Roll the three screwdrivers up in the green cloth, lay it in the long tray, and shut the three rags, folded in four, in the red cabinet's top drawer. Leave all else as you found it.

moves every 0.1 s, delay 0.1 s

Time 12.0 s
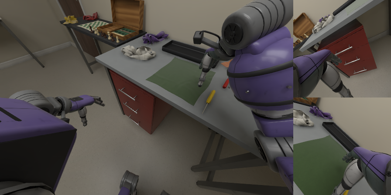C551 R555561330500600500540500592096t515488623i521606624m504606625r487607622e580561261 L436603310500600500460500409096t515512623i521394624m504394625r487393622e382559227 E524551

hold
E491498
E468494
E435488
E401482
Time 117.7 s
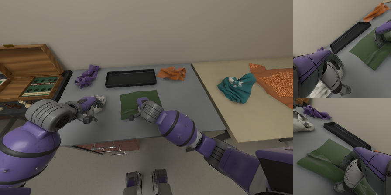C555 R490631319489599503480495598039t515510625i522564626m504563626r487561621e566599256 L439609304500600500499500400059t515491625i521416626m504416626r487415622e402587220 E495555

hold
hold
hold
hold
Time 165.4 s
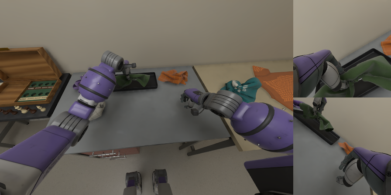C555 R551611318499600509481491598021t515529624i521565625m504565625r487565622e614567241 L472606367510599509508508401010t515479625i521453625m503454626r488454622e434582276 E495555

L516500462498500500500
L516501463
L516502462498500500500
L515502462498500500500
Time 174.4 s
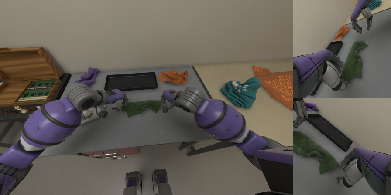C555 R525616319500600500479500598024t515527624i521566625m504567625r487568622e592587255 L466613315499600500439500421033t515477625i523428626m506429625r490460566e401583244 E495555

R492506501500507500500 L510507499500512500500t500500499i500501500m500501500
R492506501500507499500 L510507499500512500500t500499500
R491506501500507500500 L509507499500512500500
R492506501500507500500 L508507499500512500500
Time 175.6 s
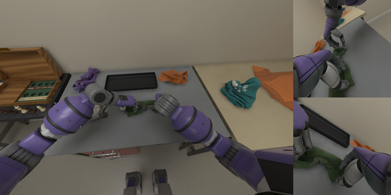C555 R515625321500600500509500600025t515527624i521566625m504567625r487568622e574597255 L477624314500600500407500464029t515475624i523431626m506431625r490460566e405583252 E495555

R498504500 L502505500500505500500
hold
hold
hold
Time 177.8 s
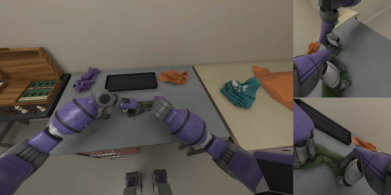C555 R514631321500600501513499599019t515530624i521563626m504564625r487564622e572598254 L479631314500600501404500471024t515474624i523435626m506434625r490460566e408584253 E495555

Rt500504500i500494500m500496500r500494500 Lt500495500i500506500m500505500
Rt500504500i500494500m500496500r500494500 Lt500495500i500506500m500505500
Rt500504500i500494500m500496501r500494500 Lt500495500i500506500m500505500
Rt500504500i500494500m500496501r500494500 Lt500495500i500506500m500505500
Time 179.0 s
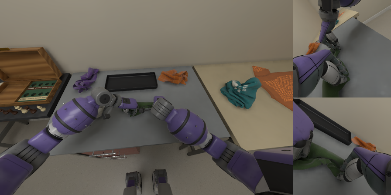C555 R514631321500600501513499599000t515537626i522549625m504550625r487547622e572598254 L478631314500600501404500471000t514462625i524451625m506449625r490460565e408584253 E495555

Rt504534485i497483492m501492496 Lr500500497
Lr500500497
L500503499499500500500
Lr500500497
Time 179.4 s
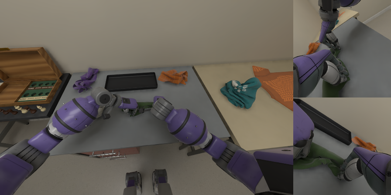C555 R514631321500600500513500599000t514539625i522549625m504550625r487547622e572598254 L478631314500600501404500471000t515462625i525451625m507450625r490460561e408584253 E495555

hold
Lr500499497
R501500500 L500500500
R501497501 L500496500r500499498
R501492501 L500491501r500499499
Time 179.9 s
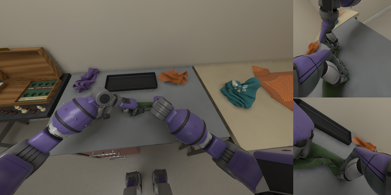C555 R514631321500600500513500599000t514539625i522549625m504550625r487547622e572598254 L478631314500600500404500471000t515461625i525451625m508450625r490459557e408584254 E495555

R501488501 L499488501r500499499
R502486502 L499487502r500499499
R502487503 L499487503
R502488503 L498487504
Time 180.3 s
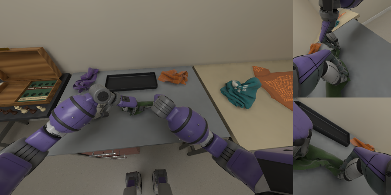C555 R514626321500600500513500599000t514539625i522549625m504550625r487547622e572597255 L478626315500600500404500471000t515461625i525451625m508450625r490457556e407583255 E495555

R501488503 L498489503
R501488504 L498489504
R501489505 L499489505
R501489506 L498489506
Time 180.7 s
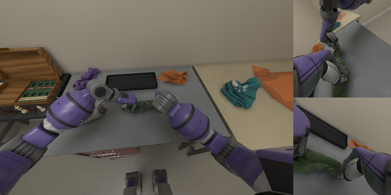C555 R515621323500600500513500599000t514539625i522549625m504550625r487547622e572596258 L478621316500600500404500471000t515461625i525451625m508450625r490457556e406582256 E495555

R502489506 L498489507
R502489506 L498489508
R501489507 L498489508
R501490508e500495511 L497490509
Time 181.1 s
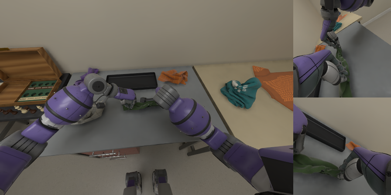C555 R516616325500600500513500599000t514539625i522549625m504550625r487547622e571595261 L477616319500600500404500471000t515461625i525451625m508450625r490457556e406580259 E495555

R501491509 L498491510
R502492508 L498492509
R501494506 L498494506
L499497503
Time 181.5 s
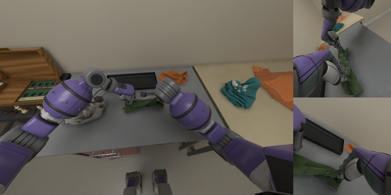C555 R516612329500600500513500599000t514539625i522549625m504550625r487547622e571594265 L476612323500600500404500471000t515461625i525451625m508450625r490457556e407578262 E495555

R500499501
hold
hold
hold
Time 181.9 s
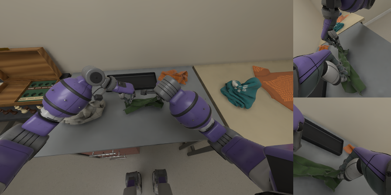C555 R516611330500600500513500599000t514539625i522549625m504550625r487547622e571593266 L476611324500600500404500471000t515461625i525451625m508450625r490457556e407578263 E495555

hold
hold
hold
hold
hold
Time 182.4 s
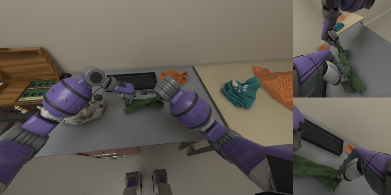C555 R516611330500600500513500599000t514539625i522549625m504550625r487547622e571593266 L476611324500600500404500471000t515461625i525451625m508450625r490457556e407578263 E495555

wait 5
R500497500 L499497501
R501494501501500500500 L499494502500499500500
R501491502501499500500 L499491502500498500500
R501490503501499500500 L499490502500498500500
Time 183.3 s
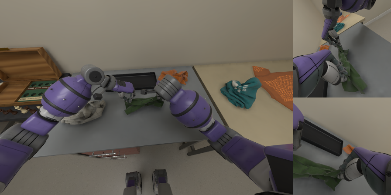C555 R517610330500600501512499599000t514539625i522549625m504550625r487547622e571593266 L475610324500600500404500471000t515461625i525451625m508450625r490457556e407577263 E495555

R501489503502499500500 L498489503500497500500
R501489503502499500500 L498489503
R502489503 L498489503500498500500
R502489503501499500500 L498489503500498500500
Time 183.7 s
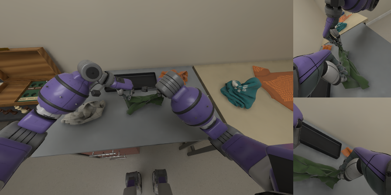C555 R517605331500600503511497599000t514539625i522549625m504550625r487547622e571592268 L475605325500600500405500467000t515461625i525451625m508450625r490457556e406576265 E495555

R501489503502498500500 L498490502500497500500
R501489503 L499489502500497500500
R501489502501499500500 L499489503500498500500
R501489503501499500500 L498489503500498500500
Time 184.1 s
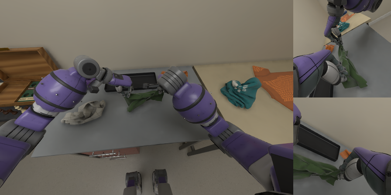C555 R518601333500600505509495599000t514539625i522549625m504550625r487547622e571591270 L474601326500600500407500464000t515461625i525451625m508450625r490457556e406574266 E495555

R501490503501499499500 L498490503500498500500
R501489503502499499500 L498489503500498500500
R501489502502499500500 L499488503500498500500
R501490502501499500500 L499489502500497500500
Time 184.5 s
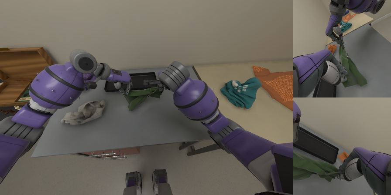C555 R518596334501600507507492599000t514539625i522549625m504550625r487547622e571590272 L473596328500600500408500461000t515461625i525451625m508450625r490457556e406573267 E495555

R501491502501499500500 L499491502
R501493502501499500500 L498494502
hold
hold
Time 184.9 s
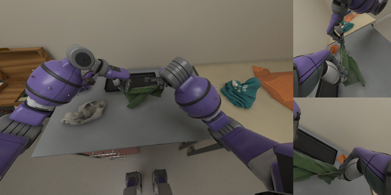C555 R519593335501600509506491599000t514539625i522549625m504550625r487547622e571588274 L473593328500600500409500459000t515461625i525451625m508450625r490457556e405571268 E495555

R500500500
L500500500500499500500
hold
hold
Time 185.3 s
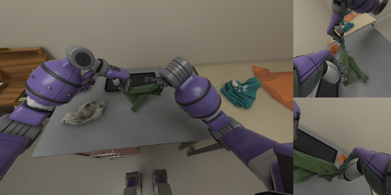C555 R518593335501600509506491599000t514539625i522549625m504550625r487547622e571588274 L473593328500600500409500458000t515461625i525451625m508450625r490457556e405571269 E495555

hold
hold
hold
hold
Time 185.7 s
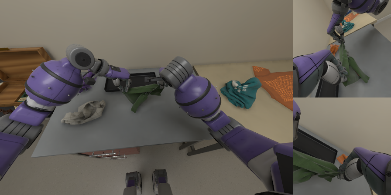C555 R518593335501600509506491599000t514539625i522549625m504550625r487547622e571588274 L473593328500600500409500458000t515461625i525451625m508450625r490457556e405571268 E495555

hold
hold
hold
hold
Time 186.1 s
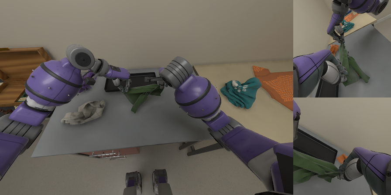C555 R518593335501600509506491599000t514539625i522549625m504550625r487547622e571588274 L473593328500600500409500458000t515461625i525451625m508450625r490457556e405571268 E495555

hold
hold
hold
hold
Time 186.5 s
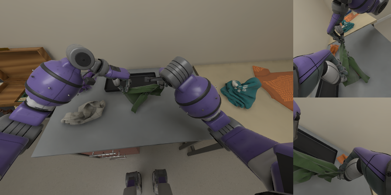C555 R518593335501600509506491599000t514539625i522549625m504550625r487547622e571588274 L473593328500600500409500458000t515461625i525451625m508450625r490457556e405571268 E495555

hold
hold
hold
hold
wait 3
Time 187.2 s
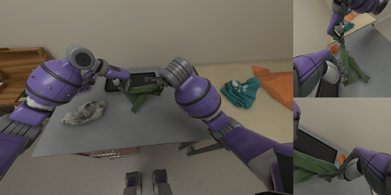C555 R518593335501600509506491599000t514539625i522549625m504550625r487547622e571588274 L473593328500600500409500458000t515461625i525451625m508450625r490457556e405571268 E495555

hold
hold
hold
hold
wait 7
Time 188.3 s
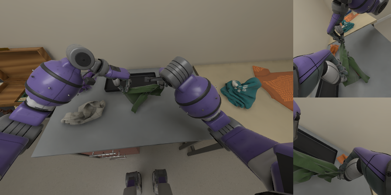C555 R518593335501600509506491599000t514539625i522549625m504550625r487547622e571588274 L473593328500600500409500458000t515461625i525451625m508450625r490457556e405571268 E495555

hold
hold
R500498500501500500500 L500498500
R501495500502499500500 L500495500501499499500
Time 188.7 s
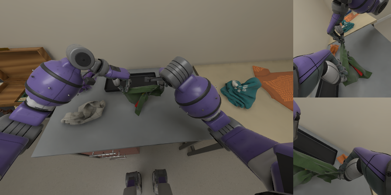C555 R518593335501600509506491599000t514539625i522549625m504550625r487547622e571588274 L473593328500600500409500458000t515461625i525451625m508450625r490457556e405571268 E495555

R501493500502499500500 L500492500501498498500
R501491500503499500500 L500492500501497497500
R501491501503499500500 L500491501502497497500
R502491501503498500500 L500491501502497497500
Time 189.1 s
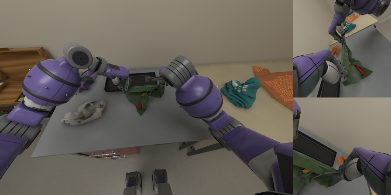C555 R519590335500599512505488599000t514539625i522549625m504550625r487547622e572588274 L473590329503600501410503456000t515461625i525451625m508450625r490457556e405571268 E495555

R502491500503498500500 L500491501502497497500
R501490500504499500500 L500491501501497497500
R501491501504499500500 L500491500501498497500
R501491501503499500500e505495503 L500491500502498497500
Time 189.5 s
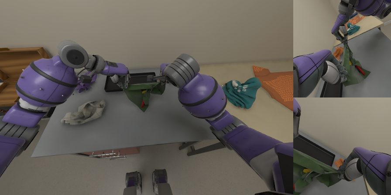C555 R519586335500599517503483599000t514539625i522549625m504550625r487547622e573587274 L473586329507600504412508452000t515461625i525451625m508450625r490457556e404571267 E495555

R501491500503499500500 L501491501502497497500
R501491500504498500500 L501491501502497497500
R501491500503498500500 L500491500501497497500
R501491500503499500500 L500491500501497497500
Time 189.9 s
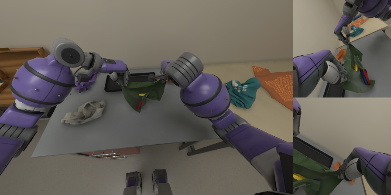C555 R520582336500598522501478598000t514539625i522549625m504550625r487547622e575586275 L474582330511599507415513449000t515461625i525451625m508450625r490457556e403571266 E495555

R501493501503499500500 L500493501501498498500
R501495501 L500495501501499499500
hold
hold
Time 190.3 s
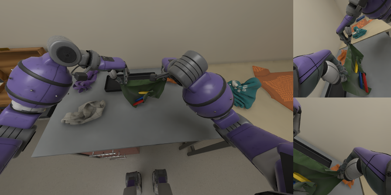C555 R520579336499597526499474597000t514539625i522549625m504550625r487547622e575585276 L474579330514599509417517447000t515461625i525451625m508450625r490457556e403571266 E495555

hold
hold
hold
hold
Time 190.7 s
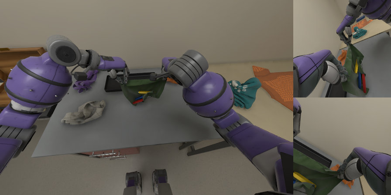C555 R520579336499597526499474597000t514539625i522549625m504550625r487547622e575585276 L474579330514599509417517447000t515461625i525451625m508450625r490457556e403571266 E495555

hold
hold
hold
hold
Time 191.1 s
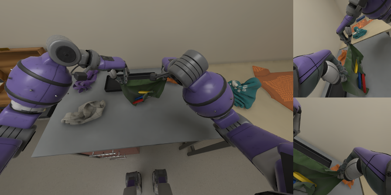C555 R520579336499597526499474597000t514539625i522549625m504550625r487547622e575585276 L474579330514599509417517447000t515461625i525451625m508450625r490457556e403571266 E495555

hold
hold
hold
hold
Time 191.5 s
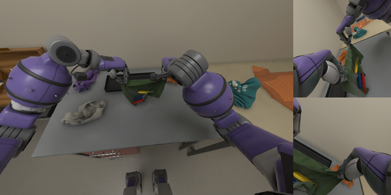C555 R520579336499597526499474597000t514539625i522549625m504550625r487547622e575585276 L474579330514599509417517447000t515461625i525451625m508450625r490457556e403571266 E495555

hold
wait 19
R500498500501500500500 L500497500501499499500
R501495500503499500500 L501495500502498498500
R502493500503499500500 L501493501502497497500
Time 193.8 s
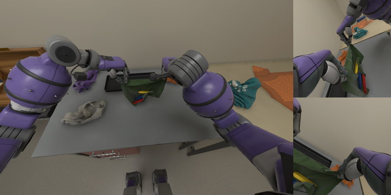C555 R520578336499596527499473596000t514539625i522549625m504550625r487547622e575585276 L474578330515598510417518447000t515461625i525451625m508450625r490457556e402571266 E495555

R502492500503499500500 L500492501502497497500
R501491500504499500500 L500491501503496497500
R501491500504499500500 L501492501503496496500
R502492500504499500500 L501492501503497496500
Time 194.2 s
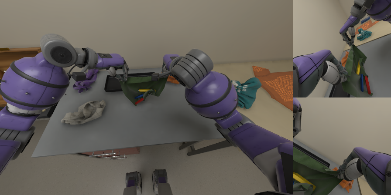C555 R521575336499595532497468595000t514539625i522549625m504550625r487547622e577584276 L474575331519597515421524443000t515461625i525451625m508450625r490457556e402571265 E495555

R502492500504499500500 L501492501503497497500
R502492500504499500500 L501491501503496497500
R501491501504499500500 L501491501503496497500
R501491501504499500500 L501492501502497496500
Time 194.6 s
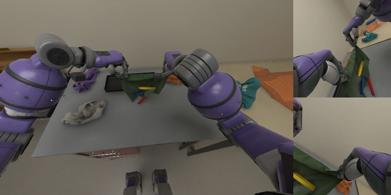C555 R521572336498593537496463593000t514539625i522549625m504550625r487547622e578584276 L475571331523595520426530440000t515461625i525451625m508450625r490457556e402572263 E495555

R502491500504499500500 L500492501502497496500
R502491500504498501500 L501491501503496497500
R502492500504498501500 L501491501503496497500
R502492500503499500500 L501492501503497496500
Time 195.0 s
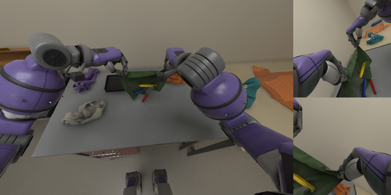C555 R522568337497591542494458590000t514539625i522549625m504550625r487547622e580583276 L475568332527593525430536438000t515461625i525451625m508450625r490457556e401573263 E495555

R501492501503499500500 L501492501503497496500
R500493501503499500500 L501493500502497497500
R501495500 L501495500502498499500
R501497500502500500500 L500498500501499499500
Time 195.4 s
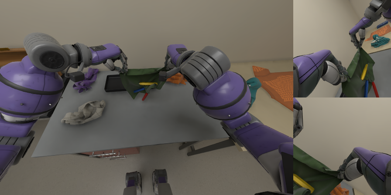C555 R522564337496589546493454588000t514539625i522549625m504550625r487547622e581582276 L476564332530591529435542437000t515461625i525451625m508450625r490457556e402574262 E495555

R500499500501500500500
R500501500
hold
hold
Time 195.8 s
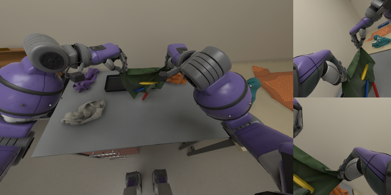C555 R523564337496588547493453588000t514539625i522549625m504550625r487547622e581582276 L476564332530590530436543436000t515461625i525451625m508450625r490457556e402574261 E495555

hold
hold
hold
hold
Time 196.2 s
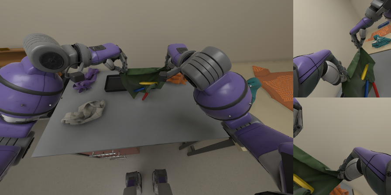C555 R523564337496588547493453588000t514539625i522549625m504550625r487547622e581582275 L476564332530590530436543436000t515461625i525451625m508450625r490457556e402574261 E495555

hold
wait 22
B499500500
B491500500
B477500500
